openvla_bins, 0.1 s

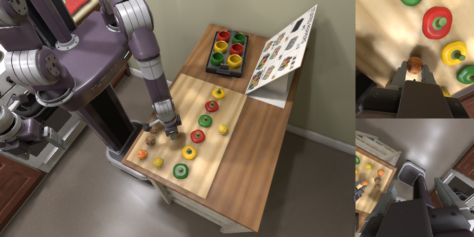R -387 90 587, 6 50 86, -96 25 -8, 94. L -21 62 886, 12 48 87, 23 84 -50, 37. Base. Camera 846, -6 -50 -86

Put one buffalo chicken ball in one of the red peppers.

128 128 128 128 128 128 255 128 125 123 128 128 128 89 128 128 128
